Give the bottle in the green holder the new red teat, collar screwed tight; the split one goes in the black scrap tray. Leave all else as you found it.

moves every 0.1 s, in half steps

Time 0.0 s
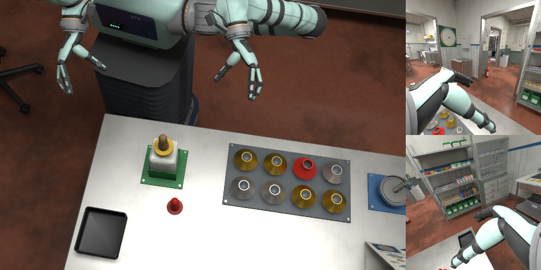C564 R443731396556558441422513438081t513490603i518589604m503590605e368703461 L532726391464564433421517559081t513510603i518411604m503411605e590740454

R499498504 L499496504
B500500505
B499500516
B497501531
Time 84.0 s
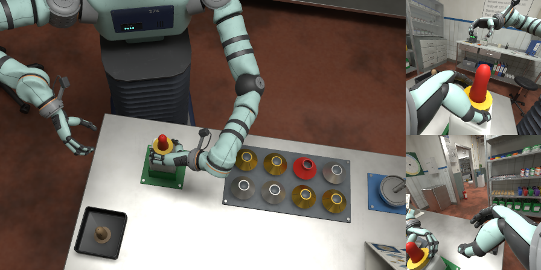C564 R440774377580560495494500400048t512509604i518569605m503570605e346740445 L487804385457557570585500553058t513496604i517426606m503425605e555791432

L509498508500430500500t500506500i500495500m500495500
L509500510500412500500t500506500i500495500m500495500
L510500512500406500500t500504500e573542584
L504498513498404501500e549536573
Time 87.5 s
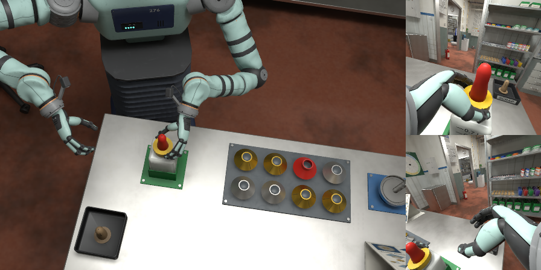C564 R441774377580560495494500400048t512509604i518569605m503570605e347740445 L487804385426558466458501591054t514493604i518427605m503426605e566815458

L503498495502574501500
L502500493501574502500e550422470
L502500491501574502500e518440461
L499498490500572500500e484464453
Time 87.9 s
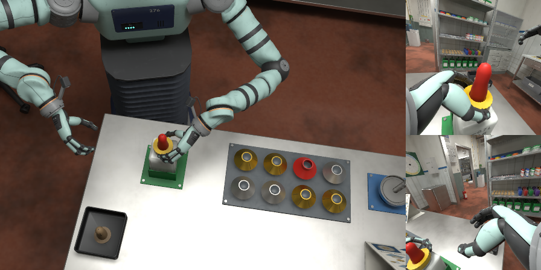C564 R441774377580560495494500400048t512509604i518569605m503570605e347741445 L488804385420558517521499598054t514493604i518427606m503426605e577799452

L497498490500572500500e456480444
L496496493501574502500e437480435
L494496495501576502500e424472429
L493496498500572500500
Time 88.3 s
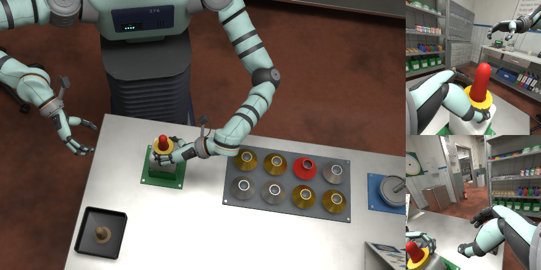C564 R441774377580560495494500400048t512509604i518569605m503570605e347741445 L488804385437557553564500577054t514493604i518427606m503426605e565793439

L494496500500558500500
L494496502499542498500
L497496503499524498500
hold
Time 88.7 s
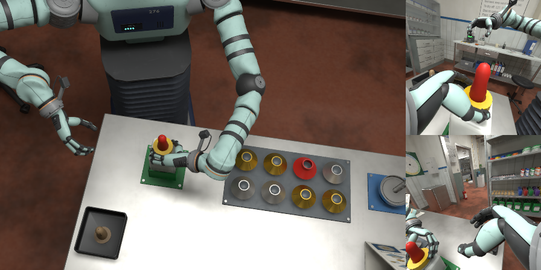C564 R440774377580560495494500400048t512509604i518569605m503570605e346741445 L487804385463557573589500545054t513493604i517427606m503427605e553787429

hold
L503498503
hold
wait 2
L503498503
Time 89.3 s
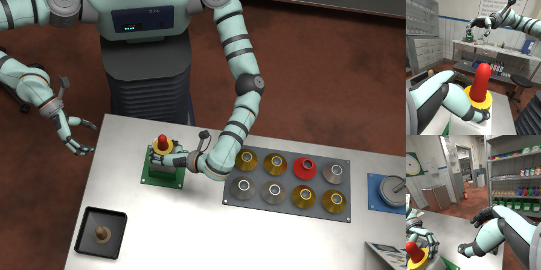C564 R440774377580560495494500400048t512509604i518569605m503570605e346741445 L488804385463557573589500545054t513493604i517427606m503427605e553786429

hold
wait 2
Lt500493500i500504500m501503500
L501496504500498500500t500499500i499500500m500501500
Lt500501500i500499500m500499500
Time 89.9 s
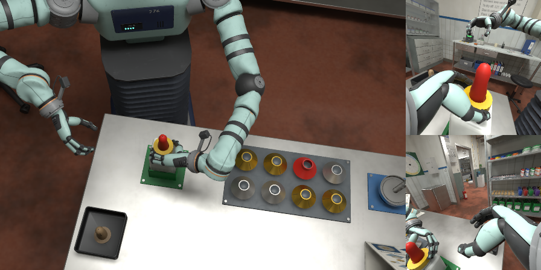C564 R440774377580560495494500400048t512509604i518569605m503570605e346741445 L488804385463557573589500545056t513494604i518427606m503426605e553787429

L501498504498494501500t500501500i500498500m500498500e500510506
L503498503498476501500t500502500i500498500m500498500e526526524
L506496507500456500500t500502500i500497500m500497500
L509498508502432499500t500506500i500494500m500495500
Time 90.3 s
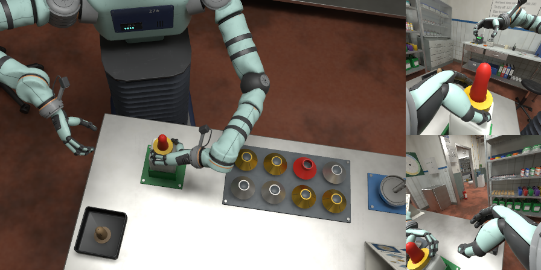C564 R440774377580560495494500400048t512509604i518569605m503570605e347740445 L487804385454558567582500557060t513496604i517425606m503424605e560792435

L509500510500412500500i500496500
L510498512498406501500e581530582
L504496513498408501500e557522566
L498496515498410501500e519538551
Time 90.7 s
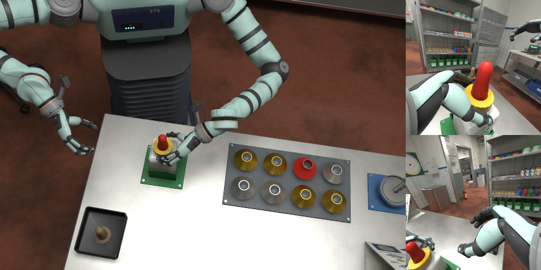C564 R441774377580560495494500400048t512509604i518569605m503570605e346741445 L489805385423559525530498595070t513502604i517420606m503420605e577798452

L495496512498410501500e470572538
L494496508498406501500
L496494507498402501500
L496494507498400501500
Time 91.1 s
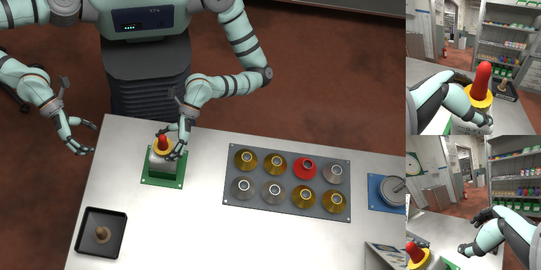C564 R440774377580560495494500400048t512509604i518569605m503570605e347740445 L488805386425558469462499592070t513502604i517420606m503420605e563816458

L493496506498400501500
L493496506499416498500
L494496508499438498500
L495498506501466498500
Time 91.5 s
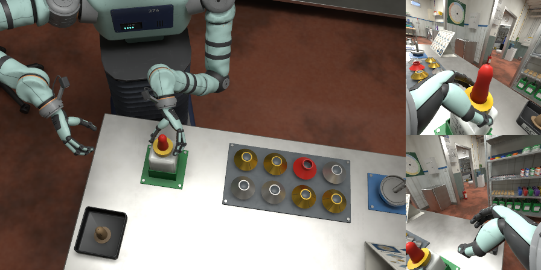C564 R440774377580560495494500400048t512509604i518569605m503570605e347740445 L488804386463557426410499545070t513502604i517420606m503419605e529828461

L499500502501488498500
hold
hold
Lt500498500i500501500m500502500
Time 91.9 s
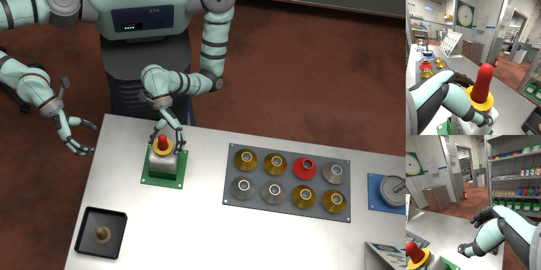C564 R441774377580560495494500400048t512509604i518569605m503570605e347741445 L488804386467557425408500540070t513502604i517420606m503419605e526828461

Lt500495500i500504500m500505500
Lt500495500m500505500
Lt500495500i500504500m500505500
Lt500495500i500504500m500505500
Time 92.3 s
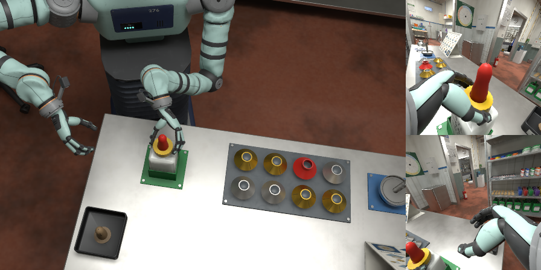C564 R440774377580560495494500400048t512509604i518569605m503570605e347740445 L488804386467557425408500540060t513497604i517424606m503425605e526828461

Lt500495500i500504500m500505500
Lt499500500i500504500m501500500
Li500499500
Lt500494500i500502500m500502500
Lt501488500i500505500m500504500
Lt501484500i500509500m500506500
L503496503500512500500e529496491
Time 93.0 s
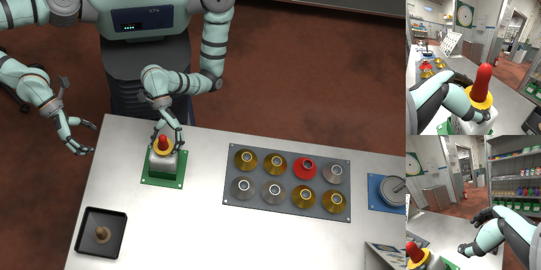C564 R440774377580560495494500400048t512509604i518569605m503570605e347740445 L488804386467557425408500540055t513495604i517427605m504426605e526828461

L504496501500528500500t500486499i500509499m500507499
L508498498500548500500
L508498498500566500500e633468483
L506498498500572500500i500508500m500506499e647446483
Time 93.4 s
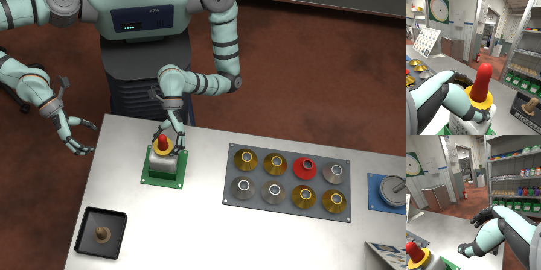C564 R440774377580560495494500400048t512509604i518569605m503570605e347741445 L488804385448558437423500563054t513494605i518428605m504427605e546824459

L505498496500574500500
L505498496501576502500
L503498495502576501500
L503498495502576499500
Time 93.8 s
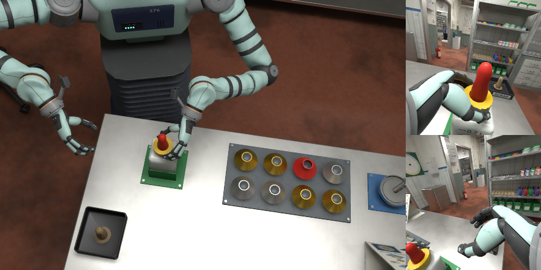C564 R441774377580560495494500400048t512509604i518569605m503570605e347740445 L487804386421558481476500597055t513494605i518428605m504427605e573808457

L503498495501574502500
L502498493501572502500e521430466
L502498491500572500500
L500498492501572502500
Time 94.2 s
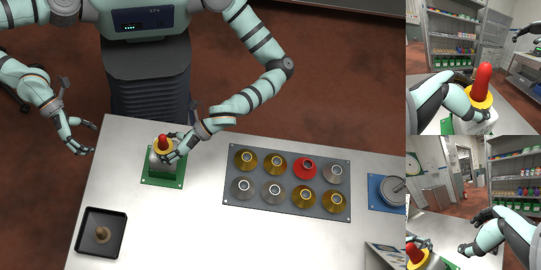C564 R441774377580560495494500400048t512509604i518569605m503570605e347740445 L488805385421558520524499597055t513494604i518427605m504427605e579793450

L496496493501574502500
L494496495501576502500
L493496498501574502500
L494494500498560501500
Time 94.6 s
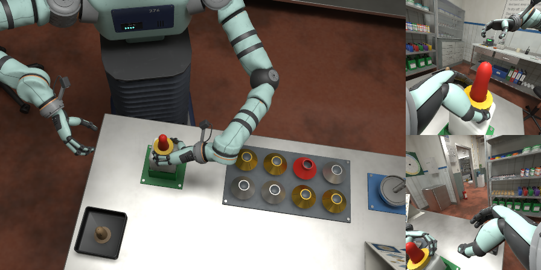C564 R440774377580560495494500400048t512509604i518569605m503570605e347740445 L488805385448557564578500563055t513494604i518427605m504427605e563789435

L496494501498544501500e425484458
L499496502499526498500
hold
hold
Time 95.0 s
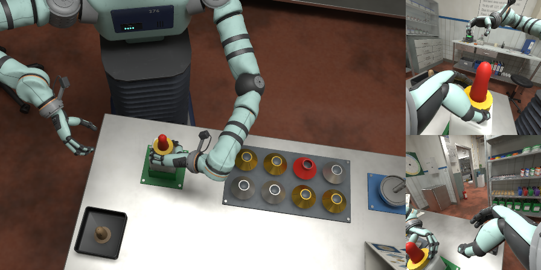C564 R440774377580560495494500400048t512509604i518569605m503570605e346740445 L488804385463557573589500545054t513494604i517428605m503427605e553786429

L501496504500500500500
L501496504
Lt500492500i500505500m500504500
L501496504500498500500t500499500i500501500m500501500e494508500
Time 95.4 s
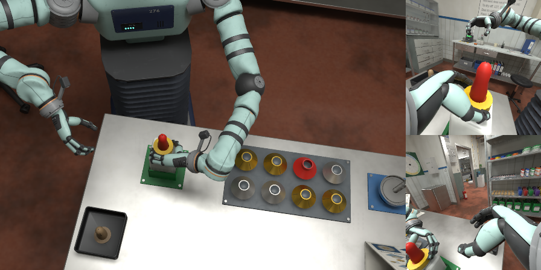C564 R440774377580560495494500400048t512509604i518569605m503570605e346740445 L488804385463557573589500545055t513494604i517427605m503427605e553786429

Lt500501500i500499500m500499500e492512502
L501498504500498500500t500501500i500498500m500498500
L503498503500490500500t500501500i500498500m500498500
L506496505500470500500t500502500i500497500m500497500e533532528
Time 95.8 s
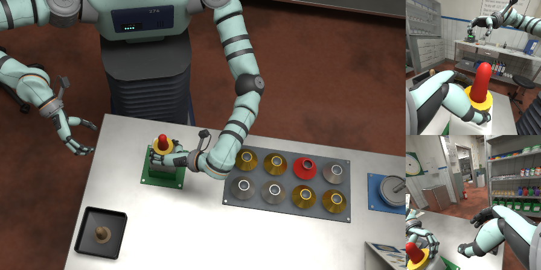C564 R440774377580560495494500400048t512509604i518569605m503570605e346740445 L487804385460557572587500549059t513497604i517426605m503425605e554789431

L508498506500448500500t500506500i500494500m500494500
L509498508500424500500m500495500
L509500510500408500500t500503500
L508498512498404501500e570534581
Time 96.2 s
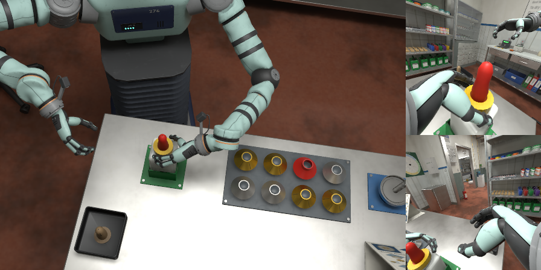C564 R440774377580560495494500400048t512509604i518569605m503570605e346740445 L488805385434558547557498582069t512502604i518420605m503420605e570799446

L502496514498406501500e541536567
L496496516498406501500e497556551
L493496512498406501500e444582536
L494494508498402501500e398596520
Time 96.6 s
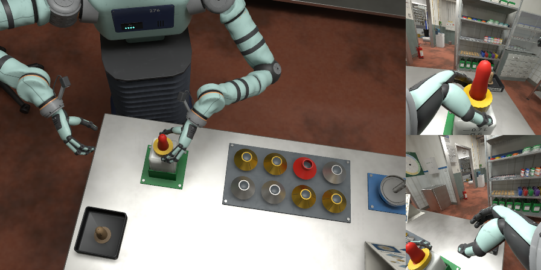C564 R441774377580560495494500400048t512509604i518569605m503570605e347740445 L488805386420558484480499598070t512502604i517420605m503419605e570811459

L496496507498400501500e357592512
L496496507498400501500
L494496508499408498500
L492496507499428498500
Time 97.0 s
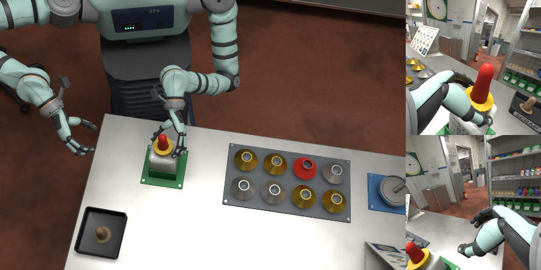C564 R440774377580560495494500400048t512509604i518569605m503570605e347741445 L488804385446557438424499565070t512502604i517420605m503419605e536828462

L492496507499452498500e409504504
L497498505501476498500
hold
hold
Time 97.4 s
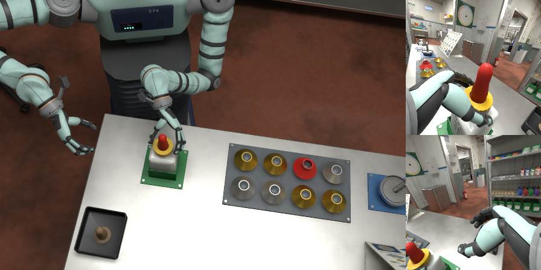C564 R440774377580560495494500400048t512509604i518569605m503570605e347741445 L488804386467557425408499539070t512502604i517420605m503419605e524829463

hold
Lt500495500i500505500m500505500
hold
Lt500495500i500505500m500505500
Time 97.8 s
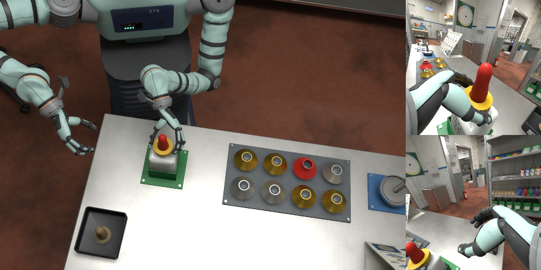C564 R440774377580560495494500400048t512509604i518569605m503570605e347741445 L488804386467557425408500540063t513498604i517423605m503423605e524829463

Lt500495500i500505500m500505500
Lt500495500i500505500m500505500
Lt500499500i500505500m500505500
Lt500496500i500502500m500501500
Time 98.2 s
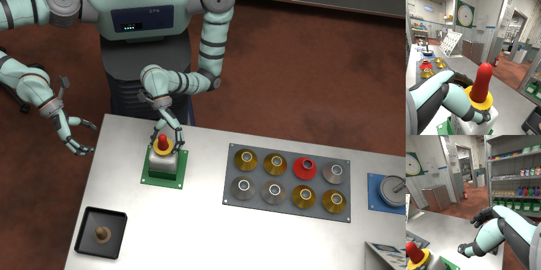C564 R440774377580560495494500400048t512509604i518569605m503570605e347741445 L488804386467557425408500540056t513496604i517427605m503427605e524829462

Lt501483499i500509500m500504500
Lt502471496i500517499m500508499
Lt502467494i500521497m500511498
L502498501500506500500t502467493i499522497m500513498
L502498501500518500500
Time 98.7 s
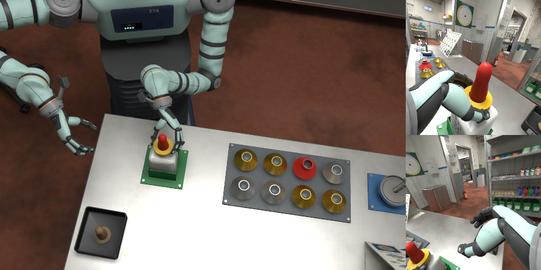C564 R440774377580560495494500400048t512509604i518569605m503570605e347741445 L487804386467558425408500540053t513493604i518428605m503428605e525829462

L504498501500534500500
L508498498500552500500e604484485
L507498496500564500500e632468481
L505498496500568500500e635454484
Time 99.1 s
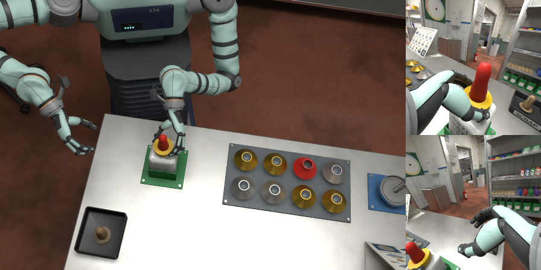C564 R440774377580560495494500400048t512509604i518569605m503570605e347740445 L488805385446558439425500566053t513493605i517428605m503428605e545826460

L505498496501568502500
L503500497501568502500
L503500497500570500500
L503500495502570499500
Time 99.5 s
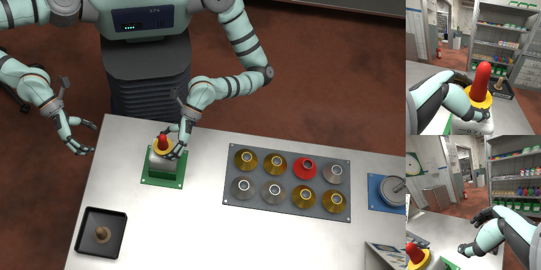C564 R441774377580560495494500400048t512509604i518569605m503570605e347741445 L488805386421558480475500597053t513493605i518428605m503428605e570812458

L502500493502568501500
L502500493501566502500e532430467
L502500493501566502500
L500498492502566499500e474476454
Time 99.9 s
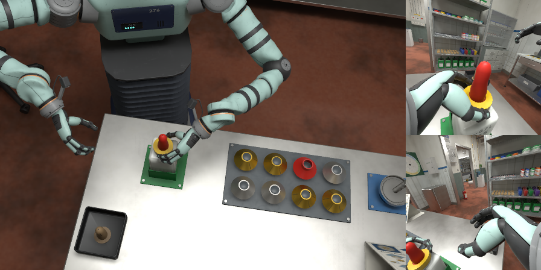C564 R440774377580560495494500400048t512509604i518569605m503570605e347741445 L488805385421558521526500597053t514493605i518428605m503428605e578796451

L498498492500562500500e454492451
L497498497501550502500
L498498501500538500500
L498498501500534500500t500467493m501512498
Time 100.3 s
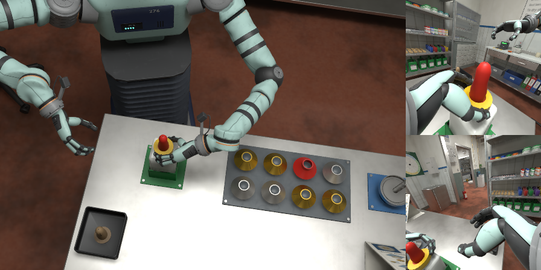C564 R440774377580560495494500400048t512509604i518569605m503570605e347741445 L488805385435558550561500579053t514493605i517428605m503428605e570794442

L498498501502532499500
L498498501500532500500
L498498501500534500500
L498496501499536498500
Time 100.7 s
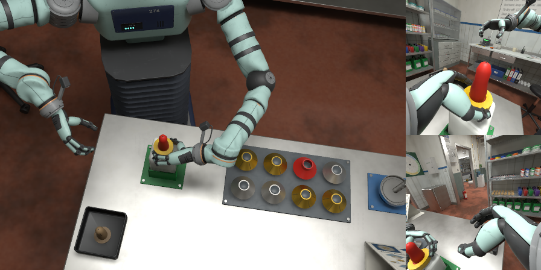C564 R440774377580560495494500400048t512509604i518569605m503570605e347741445 L488805385448557564578501563052t515493605i517429605m503428604e562791436

L499496502499530498500t497467493
L499496502502518499500
hold
Lt495467492i501521497m502511499
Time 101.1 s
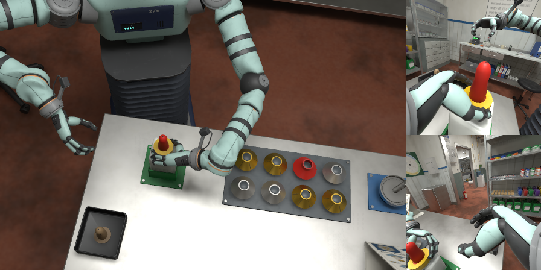C564 R440774377580560495494500400048t512509604i518569605m503570605e347740445 L487805385456557569585501553053t516494605i516429605m502428604e557789432

hold
Lt496479497i501513499m501507500
Lt499496500i500502500m500501500
L501496504501504498500t500501500i499499500m500499500
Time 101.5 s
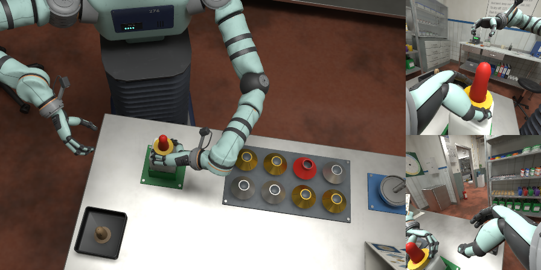C564 R440774377580560495494500400048t512509604i518569605m503570605e347740445 L487805385456557569585501553053t516494605i517429605m502428604e557789432

Lt500501500i499498500m500499500
Lt500501500i500498500m500498500
Lt500502500i500498500m500498500
Lt499507499i500493500m500493500
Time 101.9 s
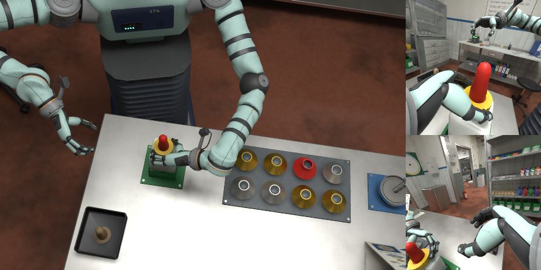C564 R440774377580560495494500400048t512509604i518569605m503570605e346740445 L487805385458557570585500552059t516497605i516426605m502425604e557788432

L501498502500502500500t498510499i501488500m501488501
L504492499t498511499m501487501
L508480491m501493501
L514464483t499502500i500498500e483482486
